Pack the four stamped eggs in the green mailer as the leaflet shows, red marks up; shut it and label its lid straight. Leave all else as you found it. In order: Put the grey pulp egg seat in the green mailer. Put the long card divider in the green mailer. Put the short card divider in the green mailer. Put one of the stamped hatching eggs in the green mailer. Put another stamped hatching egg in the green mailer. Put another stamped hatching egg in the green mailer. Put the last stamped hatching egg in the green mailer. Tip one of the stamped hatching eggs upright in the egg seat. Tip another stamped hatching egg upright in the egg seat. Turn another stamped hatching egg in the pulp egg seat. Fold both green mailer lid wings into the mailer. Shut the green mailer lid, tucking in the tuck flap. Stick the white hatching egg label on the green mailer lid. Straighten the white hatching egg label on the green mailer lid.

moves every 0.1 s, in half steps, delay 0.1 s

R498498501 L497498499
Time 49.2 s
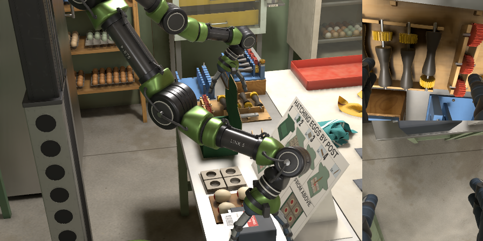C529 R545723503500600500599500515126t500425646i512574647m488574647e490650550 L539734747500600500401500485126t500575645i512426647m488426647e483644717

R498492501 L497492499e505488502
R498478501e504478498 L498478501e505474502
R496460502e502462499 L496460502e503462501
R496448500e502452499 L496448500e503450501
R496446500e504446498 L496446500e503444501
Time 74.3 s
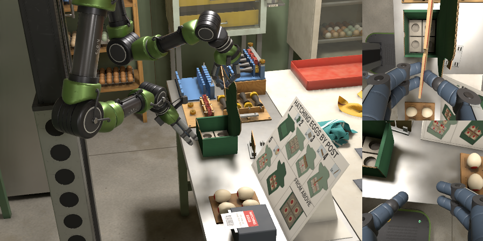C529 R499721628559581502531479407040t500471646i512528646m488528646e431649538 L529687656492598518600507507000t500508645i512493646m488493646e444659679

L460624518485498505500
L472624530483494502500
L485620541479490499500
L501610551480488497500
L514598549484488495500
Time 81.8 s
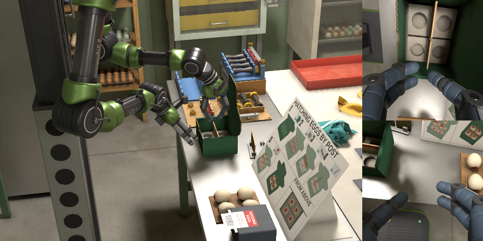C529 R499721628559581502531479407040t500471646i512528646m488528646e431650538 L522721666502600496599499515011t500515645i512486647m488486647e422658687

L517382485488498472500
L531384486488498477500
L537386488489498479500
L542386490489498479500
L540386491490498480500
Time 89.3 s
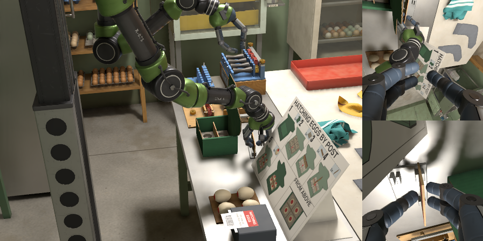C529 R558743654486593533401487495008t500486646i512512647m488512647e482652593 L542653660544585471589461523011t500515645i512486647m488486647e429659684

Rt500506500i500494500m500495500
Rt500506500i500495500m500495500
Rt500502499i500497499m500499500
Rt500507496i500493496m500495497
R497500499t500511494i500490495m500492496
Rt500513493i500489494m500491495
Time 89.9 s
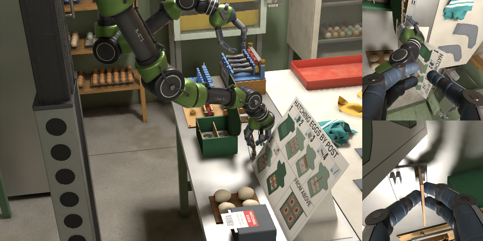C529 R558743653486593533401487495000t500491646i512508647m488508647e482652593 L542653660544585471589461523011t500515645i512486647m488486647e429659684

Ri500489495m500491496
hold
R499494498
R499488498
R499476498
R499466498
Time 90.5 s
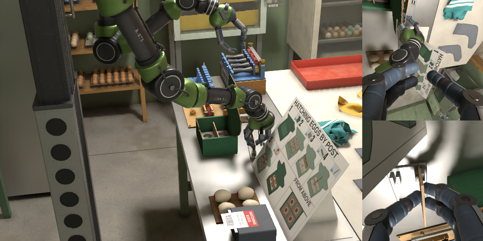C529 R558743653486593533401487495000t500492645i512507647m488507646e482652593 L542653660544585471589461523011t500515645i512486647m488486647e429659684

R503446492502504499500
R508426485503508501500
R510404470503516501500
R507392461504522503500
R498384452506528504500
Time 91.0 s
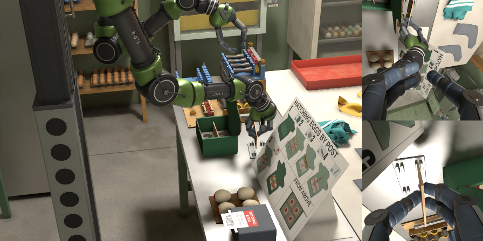C529 R559730651487593535401487499000t500492645i512507647m488507646e477654589 L542653660544585471589461523011t500515645i512486647m488486647e429659684

R487382448507532505500
R471384447505534506500
R459390449506538508500
R443400457507540510500
R431412465506542512500
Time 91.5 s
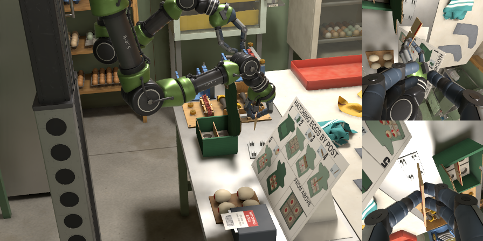C529 R556706641493591542404483522000t500492645i512507647m488507646e466657582 L542653660544585471589461523011t500515645i512486647m488486647e429659684

R417432482505542513500
R408454495503542514500
R399482513503542514500
R394504525501542515500
R391530537496542513500
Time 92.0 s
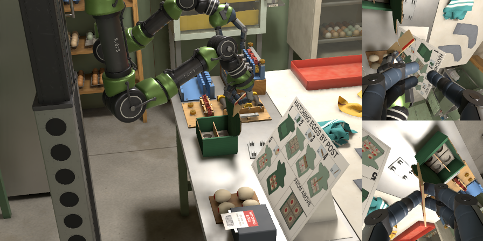C529 R539692637500589546417474550000t500492645i512507647m488507646e454659576 L542653660544585471589461523011t500515645i512486647m488486647e429659684

R394548543492540511500
R403568547490538507500
R412580551487536502500
R428586557487538496500
R440586564485538492500
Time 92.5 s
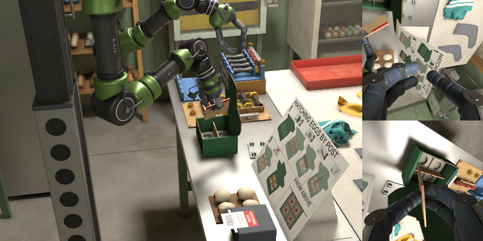C529 R518703646507591540438472573000t500492645i512507647m488507646e449659571 L542653660544585471589461523011t500515645i512486647m488486647e430659684

R461578569486540489500
R482564576487540488500
R503548581488540490500
R518534585490542489500
R527528580491540491500
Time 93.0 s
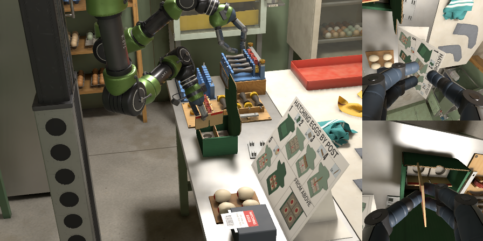C529 R511719661524594526461485591000t500492645i512507647m488507646e456658584 L542653660544585471589461523011t500515645i512486647m488486647e430659684

R530528572492536493500t500511495i500488495
R523534546494524496500
R511538521
R501530502
R498516496
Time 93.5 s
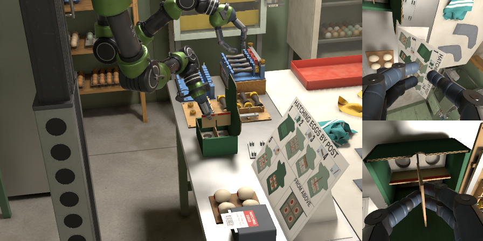C529 R517727675533593513483492598000t500492645i512507647m488507646e464652607 L542654661544585471589461523011t500515645i512486647m488486647e429659684

hold
hold
hold
R501504502504500500500
R504510503507502501500
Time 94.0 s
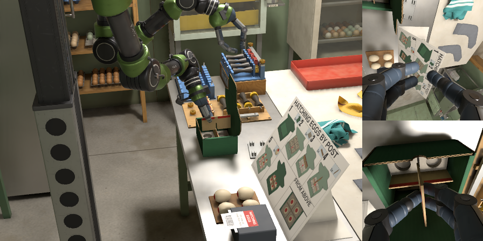C529 R517729675533593514483492598000t500492645i512507647m488507646e464652607 L542653660544585471589461523011t500515645i512486647m488486647e429659684

R503514501
R502514499
R499512498
R499512498501500502500
R497516499
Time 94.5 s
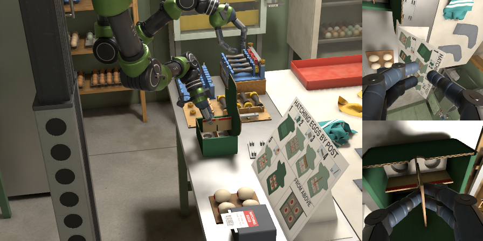C529 R517732675533593516484489598000t500492645i512507647m488507646e465652607 L542653660544585471589461523011t500515645i512486647m488486647e429659684

R497520499
R497524499
R499524498
R499522498
R499518498
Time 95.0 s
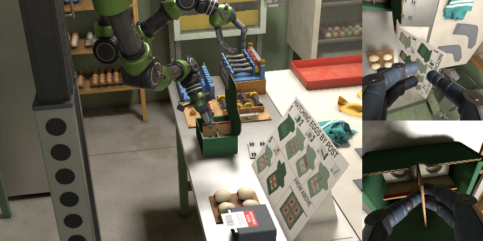C529 R517736675532593516484489598000t500492645i512507647m488507646e466651609 L542653660544585471589461523011t500515645i512486647m488486647e429659684

R499516498
R499514498
R499512498
R497512499
R497510499
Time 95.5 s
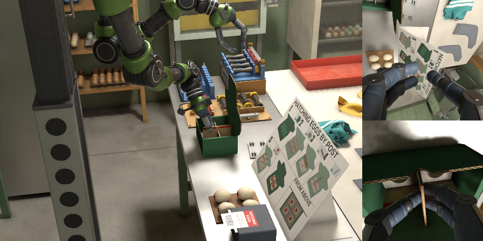C529 R517740675532593516484489598000t500492645i512507647m488507646e466650611 L542653660544585471589461523011t500515645i512486647m488486647e429659684

R497508499
R499506498
R499506498
hold
hold
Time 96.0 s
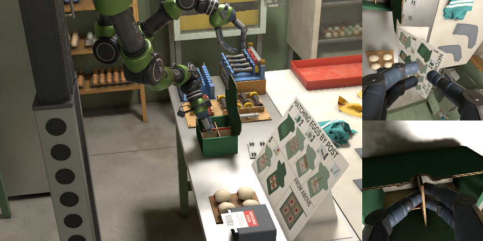C529 R517742675532593516484489598000t500492645i512507647m488507646e467649612 L542653660544585471589461523011t500515645i512486647m488486647e429659684

R499500498
hold
hold
R499504498
R499508498
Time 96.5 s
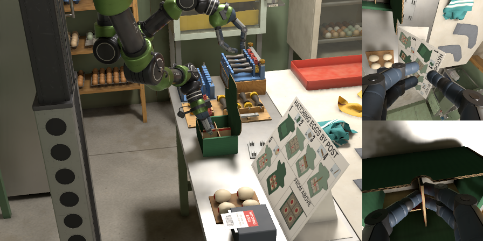C529 R517743675532593516484489598000t500492645i512507647m488507646e467649612 L542653660544585471589461523011t500515645i512486647m488486647e429659684

R497510499
R497508499t500508497i500491496m500492497
Rt500503499i500497499m500497499
R499502498t500499500i500501500m500501500
Rt500498500i500502500m500502500
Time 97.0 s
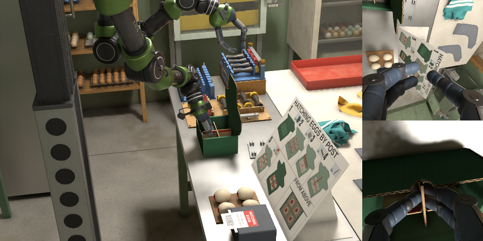C529 R517744676532593516484489598000t500491645i512507647m488508646e468649614 L542653660544585471589461523011t500515645i512486647m488486647e429659684

Rt500497500i500503500m500503500
Rt500496500i500504500m500504500
Rt500496500i500505500m500504500
hold
Rt500498500
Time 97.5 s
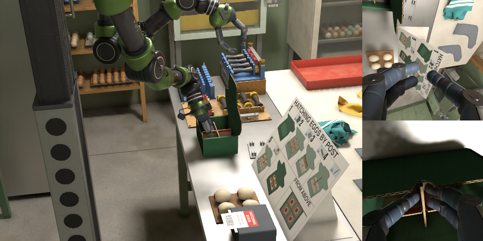C529 R517745675532593516484489598009t500486645i512512647m488513646e468648614 L542653660544585471589461523011t500515645i512486647m488486647e429659684

hold
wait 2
R498490496
R498482496
R498468496
R497456499
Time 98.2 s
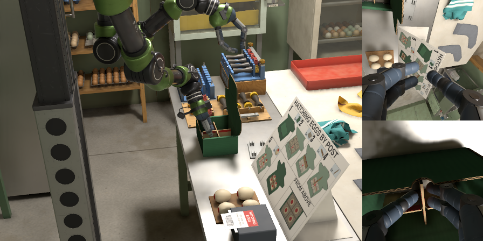C529 R517743675532593516484489598011t500485645i512514647m488514646e467649613 L542653660544585471589461523011t500515645i512486647m488486647e429659684

R497448499
R499442498
R499424498
R499412498
R499428498
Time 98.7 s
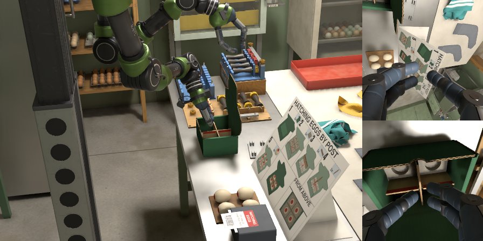C529 R517730675532593516484488598011t500485645i512514647m488514646e465652607 L542653660544585471589461523011t500515645i512486647m488486647e429659684

hold
hold
hold
hold
B497501498
B487506493
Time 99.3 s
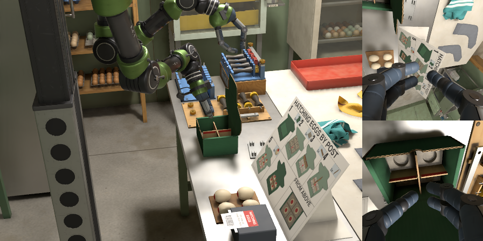C529 R517723675532593516484489598011t500485645i512514647m488514646e464653605 L542653660544585471589461523011t500515645i512486647m488486647e429659684

B473513486
B460519479
B452523475
B447525473
B448525473
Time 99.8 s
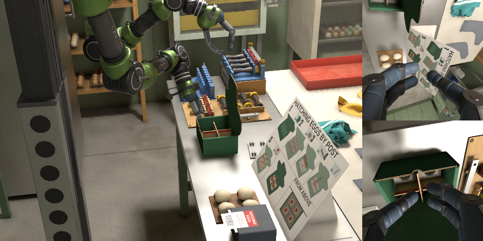C529 R504723674533593515489488599011t500485645i512514647m488514646e446653608 L528654658542585469591461518011t500515645i512486647m488486647e416659689

L507502501 B453523475
B463518480
B475512486
B489505494
hold
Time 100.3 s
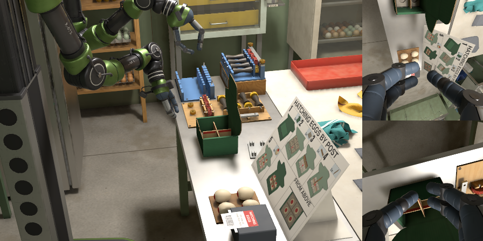C529 R483723677534593511497489599011t500485645i512514647m488514646e422653614 L505653659540585465591461511011t500515645i512486647m488486647e399659697

hold
L516488537501490497500 B499500499
R500500496503502501500t500496500i500504500m500504500 L523470580501478493500
R507502474519516502500t500487500i500513500m500513500 L527458614499470489500
R522508446537532502500t500484500i500516500m500517500 L529454620499468489500
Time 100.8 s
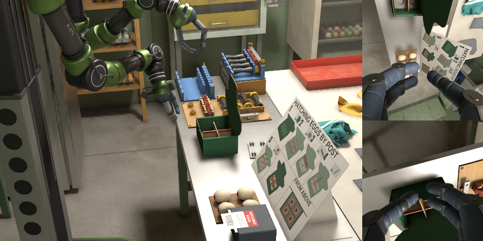C529 R484724675533593512498488599013t500484645i512514647m488514646e421653614 L509652663542585468591460514011t500515645i512486647m488486647e398659697

R539512418551544503500i500513500 L537458618502468490500
R544512406556548505500 L543460612502468490500
R542508401557550507500 L543460612502468490500
R536506403556550505500t500499500 L538460615501468488500
R531504406556552505500 L535458619501470488500
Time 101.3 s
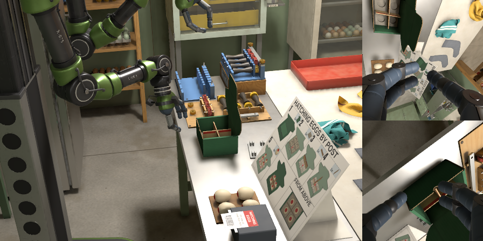C529 R491726661537587532527456586045t500469645i512530647m488531647e415658597 L517643689555581478582454535011t500515645i512486647m488486647e404659696

R527502408555552503500 L531462614499472489500
R524500410555552503500 L521472581501480493500
R524500410555552502500
R524500410555552502500
R524500410554552500500 L499498498
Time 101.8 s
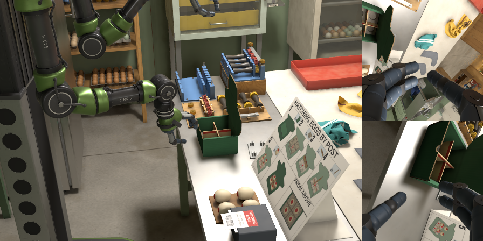C529 R498726641551571549555430545045t500468645i512531647m488531647e403659585 L523636710563577488571449548011t500515645i512486647m488486647e412659697

R520500411554554500500
R521500413551554499500
R519500414551556499500
R520500416550556497500
R519500414552556496500
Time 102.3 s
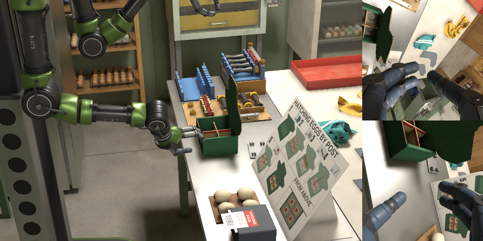C529 R504726622571551549562422490045t500468645i512531647m488531647e393658584 L524636710563577489571449549011t500515645i512486647m488486647e412659697

R519500414552556496500
R518500412552556496500
R518500412552554496500
R516502411552554496500
R516500411551554494500
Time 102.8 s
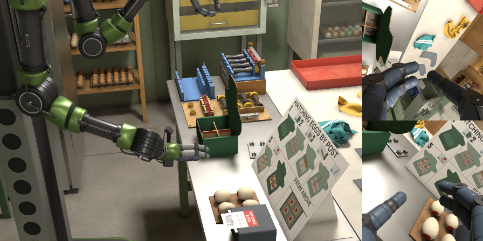C529 R508725603589533531546436438045t500468645i512531647m488531647e390658587 L524636710563577489571449548011t500515645i512486647m488486647e412659697

R516500411553554493500
R514498417551550494500
R508498440538536494500
hold
hold
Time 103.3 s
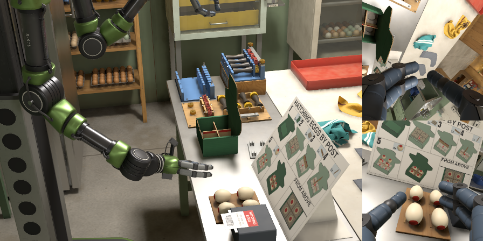C529 R512725585597522507514464408045t500468645i512531647m488531647e393658589 L524636710563577489571449549011t500515645i512486647m488486647e412659697

hold
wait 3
L498498501
R499498503
hold
hold
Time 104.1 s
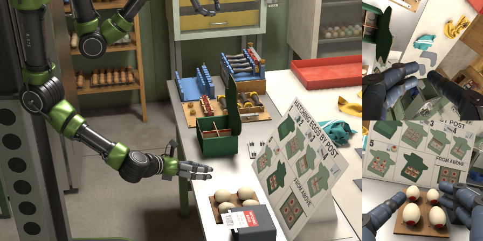C529 R512725584598521504512466407045t500468645i512531647m488531647e393658589 L524636710563577489571449548011t500515645i512486647m488486647e412659697

R498500501
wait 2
R498502501 L496502502
R498514501e500516500 L496514502e500516500
R498532501e500534500 L498532501e500534500
R497550499e502548499 L497550499e497548499
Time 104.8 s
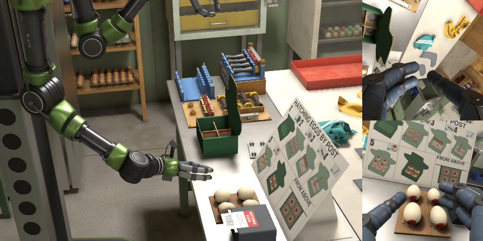C529 R512727584598521504512466407045t500468645i512531647m488531647e393659589 L524637710563577489571449548011t500515645i512486647m488486647e412659697

R499560498e506552499 L497560499e493552499
R499560498e506552499 L497560499e493552499
R500556500e504552498 L497556499e496552500
R498550501e500552500 L497550499e500552500
R498548501e498552501 L497548499e502552499
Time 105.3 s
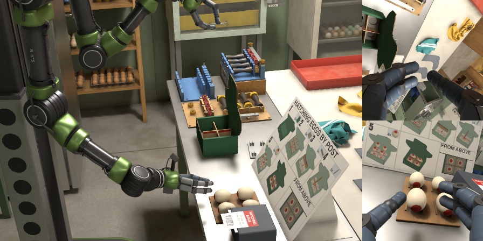C529 R512739584598521504512466407045t500468645i512531647m488531647e394670589 L524650710563577489571449549011t500515645i512486647m488486647e410670697

R497546499e498552501 L497546499e503552501
R497538499e495550503 L498540501e510550502
R497524499e493538504 L498524501e510538502
R498510501
hold
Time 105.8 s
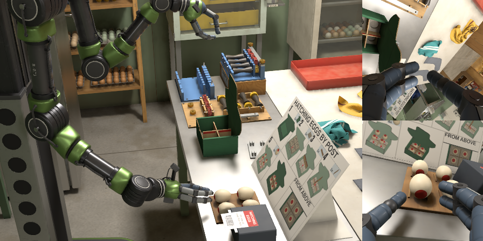C529 R512748584598521504512466407045t500468645i512531647m488531647e393680589 L524658710563577489571449548011t500515645i512486647m488486647e411681697

hold
hold
hold
R520508503500498500500
R537516506
R548518507
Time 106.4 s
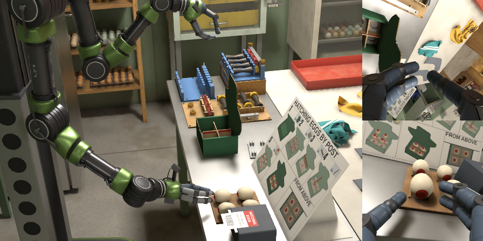C529 R514749584598521505512466407045t500468645i512531647m488531647e394681589 L524658710563577489571449549011t500515645i512486647m488486647e412681697

R543516505
R530510503
R519504502
R509502500
hold
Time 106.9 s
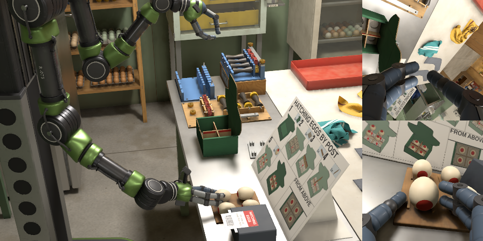C529 R521751585598521505512466407045t500468645i512531647m488531647e403682585 L524659710563577489571449548011t500515645i512486647m488486647e412681697

hold
Rt500504500i500495500m500496500
Rt500505500i500494500m500495500
Rt500505500i500494500m500495500
Rt500505500i500499500m500495500
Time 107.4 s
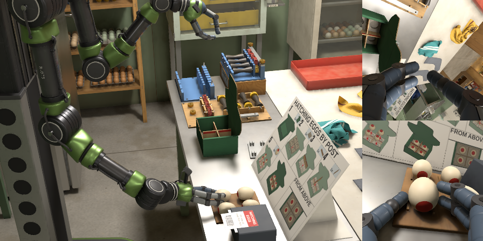C529 R522752585598521505512466407038t500472645i512527647m488528647e404682585 L524659710563577489571449548011t500515645i512486647m488486647e412681697

Rt500499500m500495500
Rt500502499i500496499m500499500
Rt500506498i500493498m500497499
Rt500509498i500492498m500496499
Rt500506499i500494499m500497499
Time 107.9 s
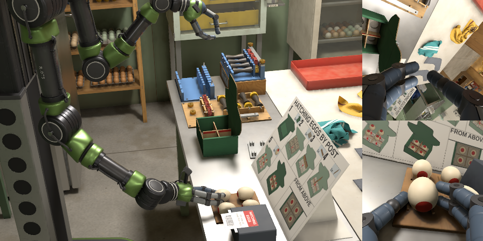C529 R522752585598521505512466407035t500473645i512526647m488525647e404682585 L524658710563577489571449549011t500515645i512486647m488486647e412681697

Rt500506499m500497499
hold
hold
R497494499
R497488499
R498478501
